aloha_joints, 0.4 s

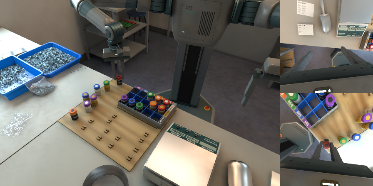R joints 105 65 -114 132 -93 77 35, 442 -328 72, 0 0 -100, 51 -86 0, 31. L joints 106 49 -93 98 -78 97 -130, 609 309 237, 0 0 -100, 0 -100 0, 128. Torso joints 598. Base. Camera 1166 76 689, -69 -27 -67, -36 93 0
[1.852, 0.857, -1.626, 1.712, -1.367, 1.699, -2.277, 1.00, 1.831, 1.134, -1.998, 2.305, -1.619, 1.353, 0.612, 0.24, 0.598, 0.000, 0.000, 0.000]

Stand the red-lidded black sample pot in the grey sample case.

[1.851, 0.856, -1.626, 1.710, -1.366, 1.699, -2.279, 1.00, 1.896, 0.942, -1.911, 2.209, -1.462, 1.397, 0.685, 0.00, 0.598, 0.000, 0.000, 0.000]
